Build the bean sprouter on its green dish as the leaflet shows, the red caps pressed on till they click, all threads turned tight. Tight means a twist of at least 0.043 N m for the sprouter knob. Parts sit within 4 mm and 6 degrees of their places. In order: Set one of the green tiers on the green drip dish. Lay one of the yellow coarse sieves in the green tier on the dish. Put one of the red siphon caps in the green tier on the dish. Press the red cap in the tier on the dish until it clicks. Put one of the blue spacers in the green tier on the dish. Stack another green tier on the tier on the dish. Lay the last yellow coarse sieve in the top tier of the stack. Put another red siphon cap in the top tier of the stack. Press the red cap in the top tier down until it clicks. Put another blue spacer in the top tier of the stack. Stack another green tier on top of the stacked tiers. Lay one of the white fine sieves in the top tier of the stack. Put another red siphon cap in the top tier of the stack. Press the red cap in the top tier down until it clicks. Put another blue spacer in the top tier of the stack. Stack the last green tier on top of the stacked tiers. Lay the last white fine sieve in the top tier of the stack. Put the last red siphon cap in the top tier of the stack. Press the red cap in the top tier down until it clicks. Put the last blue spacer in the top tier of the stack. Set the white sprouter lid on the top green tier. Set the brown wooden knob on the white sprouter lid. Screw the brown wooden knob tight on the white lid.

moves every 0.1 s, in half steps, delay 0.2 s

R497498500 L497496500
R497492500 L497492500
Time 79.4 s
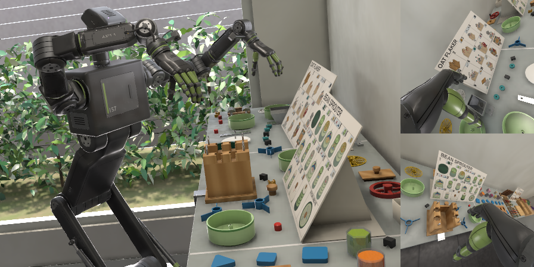C515 R481571627500600499575500434096t515488623i521606624m504606625r487607622l472604602e386528640 L559587797501600500424501565096t515512623i521394624m504394625r487393622l472396602e489580849

R496478499e502482501 L496478499e500482500
R496462499e500464500 L496460499e500464500
R497450500e502454501 L497448498e501454498
R497452500e502456501 L497452500e501456498
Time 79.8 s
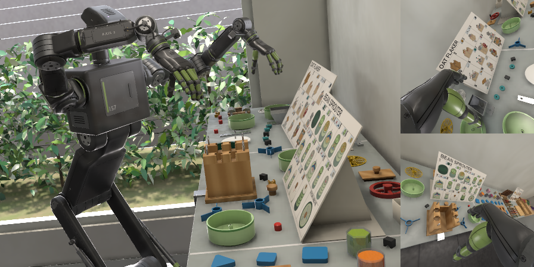C515 R481568627499600499575500434096t515488623i521606624m504606625r487607622l472604602e386527640 L559584797501600500424501565096t515512623i521394624m504394625r487393622l472396602e490579849

R497458500e502460501 L497458500e499460502
R497472500e501466498 L497470500e496468502
Le495484504
R496498499
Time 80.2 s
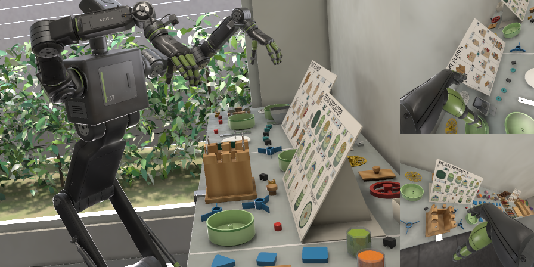C515 R482558627500600499575500434096t515488623i521606624m504606625r487607622l472604602e386517640 L559574797501600500424501565096t515512623i521394624m504394625r487393622l472396602e490569848

hold
hold
hold
hold
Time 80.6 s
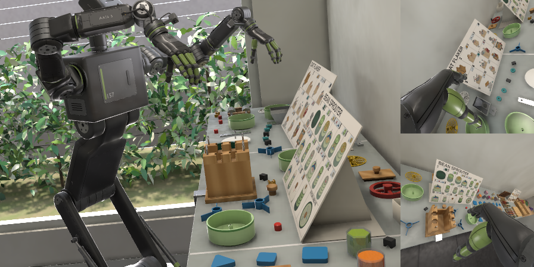C515 R481558627500600499575500434096t515488623i521606624m504606625r487607622l472604602e386515640 L559574797501600500424501565096t515512623i521394624m504394625r487393622l472396602e489567849

Lr500504501
Li501500500m501500500r500524499l501512505
Li502500500m502500500r501557481l505543504
Li502500500r502559455l507562480
Lr503536451l505549456
Lr501510469l503520459
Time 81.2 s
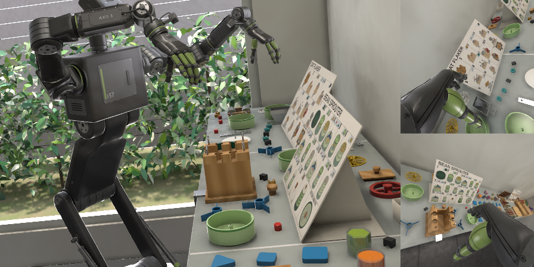C515 R481558627500600499575500434096t515488623i521606624m504606625r487607622l472604602e386515640 L559574797501600500424501565096t515512623i522395624m505394625r487424619l474414608e489567849

Lr501501490
Lr500500498l500499492
Lr500500498 B501500501
Lr500500498l500499497 B505500509
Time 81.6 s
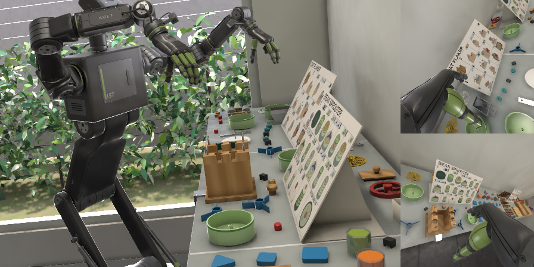C515 R481558627500600499575500434096t515488623i521606624m504606625r487607622l472604602e386515640 L559574797501600500424501565096t515512623i523394624m506394625r490460571l479462564e489567849

Lr500500498l500500499 B511500521
Lr500500498 B518501534
Lr500500498 B525501545
B531501555
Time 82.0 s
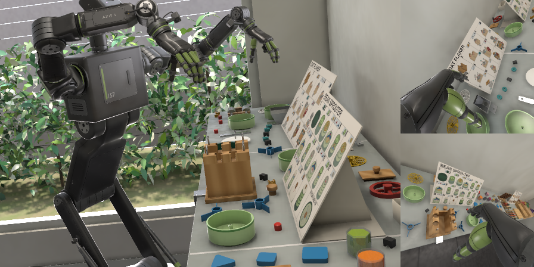C515 R486557628500600499577499437096t515488623i521606624m504606625r487607622l472604602e391515638 L559574801501600500423501563096t515512623i523394624m506394625r490460569l479461560e488567850

Lr500499499 B535502563
B538503569
Lr500500499 B540503573
B541503575
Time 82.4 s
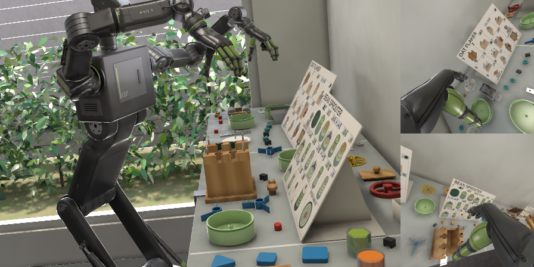C515 R516558637500600499587500450096t515488623i521606624m504606625r487607622l472604602e420515631 L560574819501600500413501550096t515512623i523394624m506394625r490460567l478461560e481567856

B541503574
B539503571
B536503566
B532502559
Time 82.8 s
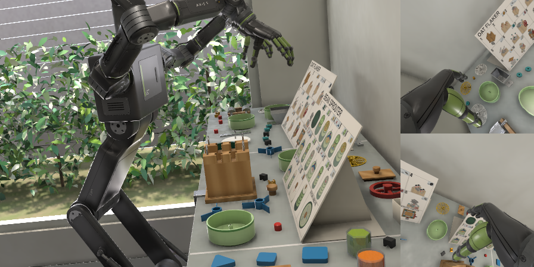C515 R554558656500600499596500471096t515488623i521606624m504606625r487607622l472604602e461515630 L556574844501600500404501529096t515512623i523394624m506394625r490460566l478461560e471567862

B527501550
B521501539
B515501527
B508500514
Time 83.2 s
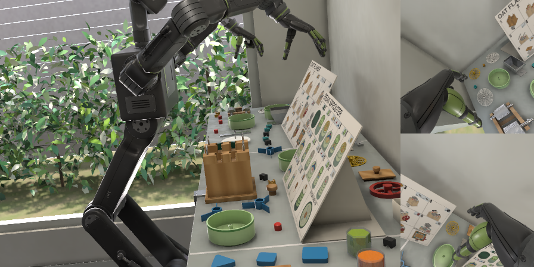C515 R581558679500600499599500489096t515488623i521606624m504606625r487607622l472604602e494515635 L548574863501600500401501511096t515512623i523394624m506394625r490460566l478461560e461567866

hold
hold
hold
hold
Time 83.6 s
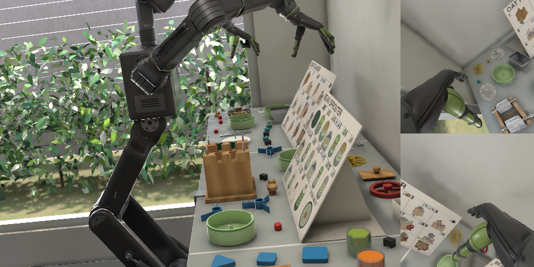C515 R588558686500600499600500494096t515488623i521606624m504606625r487607622l472604602e503515637 L545574868501600500400501506096t515512623i523394624m506394625r490460566l478461560e458567866

hold
R501500498
Rt500497499i500504498m500502499
Rt499489495i500513494m500508496r500505498l500502499
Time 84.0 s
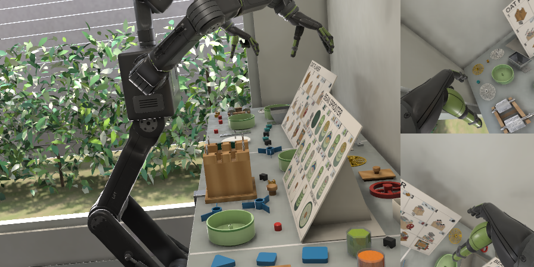C515 R587557686500600499600500494096t515488623i521606624m504606625r487607622l472604602e504515638 L545574868501600500400501506096t515512623i523394624m506394625r490460566l478461560e458567866

Rt498482490i500519488m500517490r500512493l499507495
Rt501481486i500520485m500518487r500520487l498515488
Rt503486488m500511490r500514489l498516485
Rt501493493i500507493m500509492
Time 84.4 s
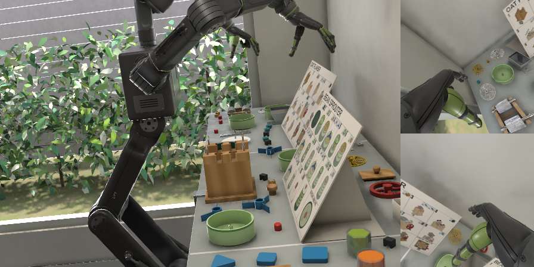C515 R587557686500600499600500494096t514477618i521617619m504615621r487612619l472607601e503515637 L545574868501600500400501506096t515512623i523394624m506394625r490460566l478461560e458567866

Rt498497497r500506494l500505494
Rt499499499l500504496
Rm500501499
Rl499504495
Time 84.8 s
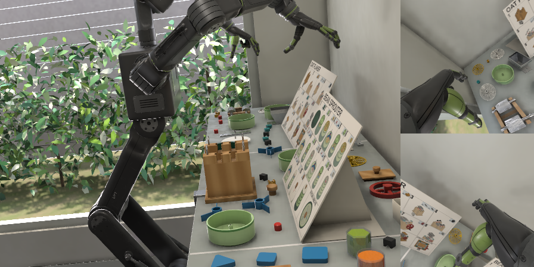C515 R587557686500600499600500494096t515464607i521629607m504630609r487627607l471620589e504515638 L545574868501600500400501506096t515512623i523394624m506394625r490460566l478461560e458567866

Le508508499
Le514514498
Rl500501499 Le512518497
hold
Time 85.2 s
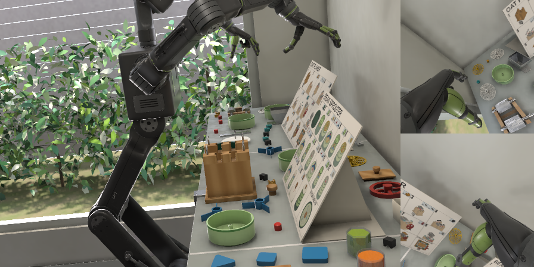C515 R587557686500600499600500494096t515464607i521630607m504631608r487631604l470624584e504515638 L545574868501600500400501506096t515512623i523394624m506394625r490460566l478461560e459568866

Le512516497
Le518520496
Le518516496
Le516518495
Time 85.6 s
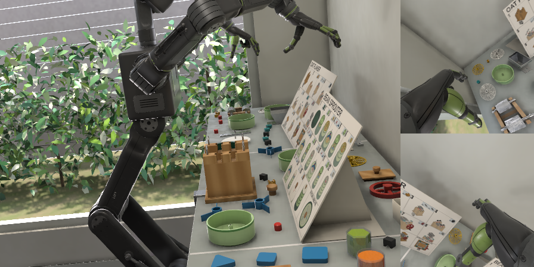C515 R587558686500600499600500494096t515464607i521630607m504631608r487631604l469625583e504515638 L545574868501600500400501506096t515512623i523394624m506394625r490460566l478461560e461571865

Le518522494
Le521520493
Le525522491
R495498494t500504504i500495505m500495505r500495504l501496505 L501498496t500495501i500507501m500506500e525520491
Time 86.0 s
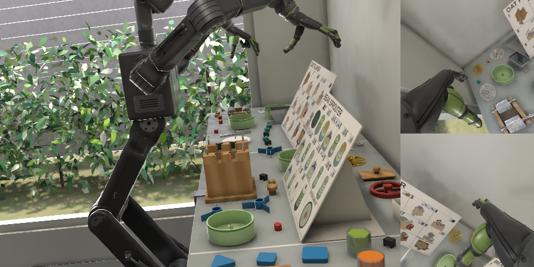C515 R587557686500600499600500494096t515464607i521630607m504631608r487631604l469625583e503515638 L545574868501600500400501505096t515512623i523394624m506394625r490460566l478461560e465576864

R484502478 L515510494500498500500t500488501i500515501m500512500e510506497
R472508455500498500500t500504504i500494505m500495504r500496504l501496505 L533524493500494500500t500487501i501514501m500512500
R457512431t500503503m500496502r500497503 L553538488500492500500t500487500i501511500m500512500
R448514417501498498500t500501500i500497501m500499500 L568546484501490498500t500488500i500511500m500512500
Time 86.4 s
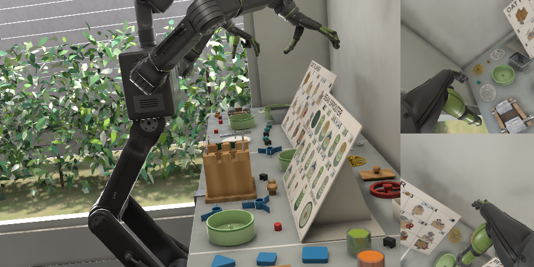C515 R587558685500600499600500494096t515466609i521627610m504628611r487628606l470623586e502515636 L546574868501600500400501505096t515509624i523400625m506398625r490460566l478461560e470579863

R448518414500496500500t500503501i500496502m500498501e442526432 L574552487501488498500t500487500i500511500m500512500
R448518417t500501501i501500500m500501500e441528439 L571552490501488498500t500487500i500511500m500512500
R445516417502498501500t500502501i500499501m500499500e437536441 L573554491498488499500t500489500i500510500m501512500e554520483
R445518414502498501500t500506504i500497502m500498501e433546443 L580556489498488499500t500492500i500506500m501505500
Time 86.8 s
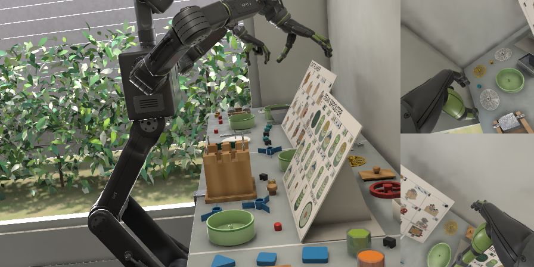C515 R576562667501600499600499496096t515469611i521621613m504624613r487624610l471620589e491521621 L561585865500600500400500498058t515490624i524418626m506416625r490460566l478461560e471574864

R445518411500496500500t500499500i500501499m500501500e432552447 L584556484501490498500t500498500i500504500m500505500
R444518409t500501501i499500500m500500501e430556453 L582554483502490497500t500498500
R443518407500496500500t500497498i500503498e434558461 L579556483501488498500t500498499i500503499m500503499l501500499
R442520409e436562468 L579556486501488498500t500499500i500500499m500501500l501500500
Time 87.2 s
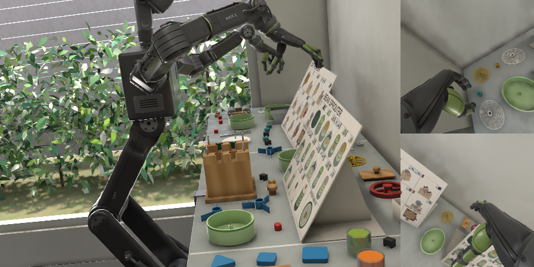C515 R565566649501600500600499499096t515473614i521620615m504623614r487624610l471620589e476531608 L578598864500600500401500489038t515479624i524428626m507426625r490460566l478461560e485580858

R443522410499498502500 L579556486501488498500t500499500i500499500
R445526411500496503500 L578558487501488498500
R445528414 L577556489501488498500
R445532414500498500500 L574552489501488498500
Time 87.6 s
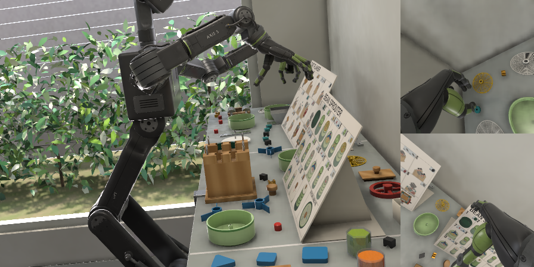C515 R552571629501600500600499501096t515471613i521623613m504623614r487624610l471620589e461545600 L596611860500600500402500481034t515478624i524429625m506429625r490460566l479461560e501586848

R447536415498496499500 L559540490501490498500
R447538418500496500500 L539528492501494498500
R446542420e459558506 L520516498501496498500
R447544421499498502500e465552509
